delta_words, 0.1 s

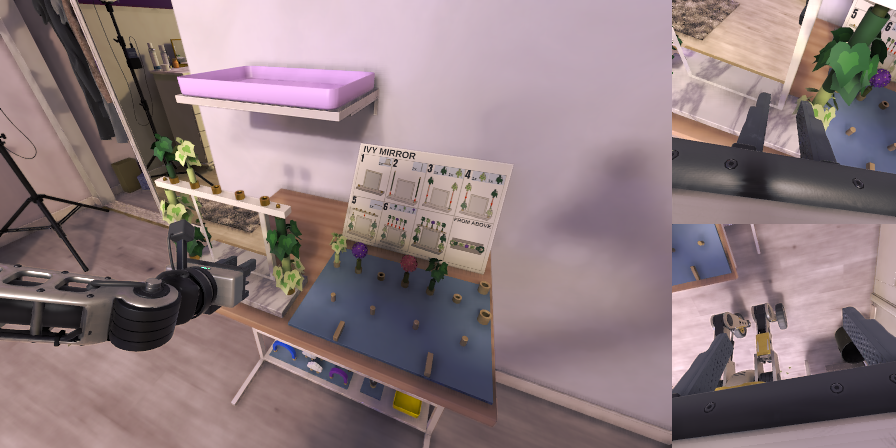R 405 102 129, 0 100 0, 93 0 -36, 110. L -176 359 384, 18 44 88, 98 1 -21, 28. Base. Head 21 35. Camera 515, 0 57 82, 100 0 0

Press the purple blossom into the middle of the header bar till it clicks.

R right 0 tipaway 0 L right 39 down 32 near 13 ccw 1 B500500500 E500500
